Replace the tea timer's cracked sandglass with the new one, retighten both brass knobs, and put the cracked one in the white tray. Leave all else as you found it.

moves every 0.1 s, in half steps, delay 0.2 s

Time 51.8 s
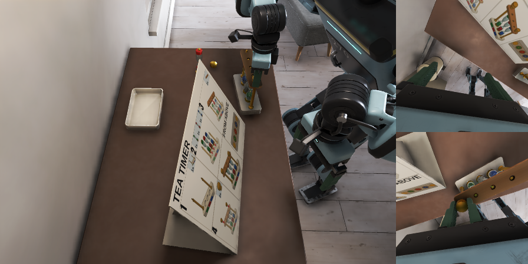C554 R542669422500600500507500600025e533609499 L561656340500600500466500594110e633617316

R500500500500390500500
R500500500500390500500
R500500500500390500500
R500500500500390500500e496514499
R500500500500390500500
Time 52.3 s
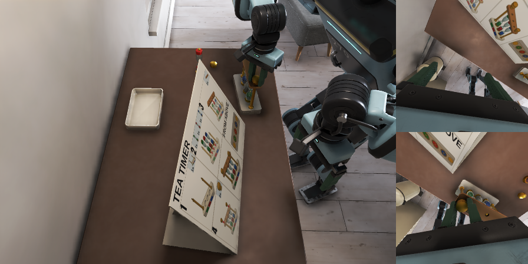C554 R542669422500600500425500566025e531616499 L561656340500600500466500594110e633617316

R500500500500390500500
R500500500500390500500
R500500498500390500500
R500500498502390500500
R500502500500390500500e499510494
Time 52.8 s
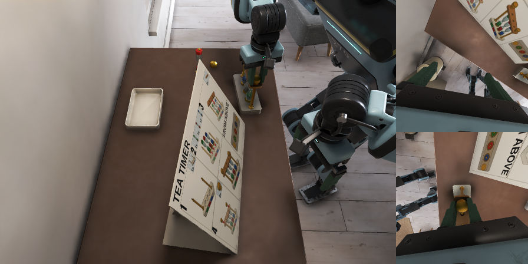C554 R542669422500600499408500461025e529621498 L561656339500600500466500594110e633617316

R500502500500390498500
R502502500500390498500
R502502500500390500500
R502502500500388500500
R502502500500388500500
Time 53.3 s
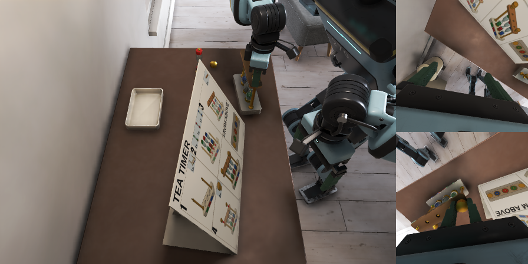C554 R542669422500600500485500401025e528625498 L561656339500600500466500594110e633617316

R500502500502390498500
R500502500502390498500e501504494
R502502500500390500500
R500502500500398500500
R500502500500436500500
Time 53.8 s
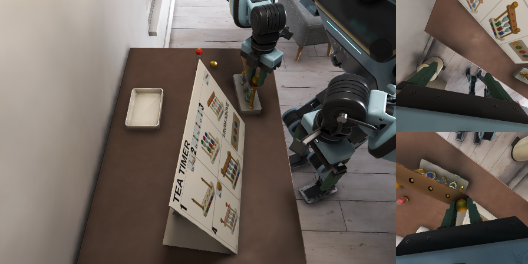C554 R542669422500600500576500436025e528628497 L561656340500600500466500594110e633617316

R500502500500476500500
hold
hold
R500502500500502500511
R500502500500508500500
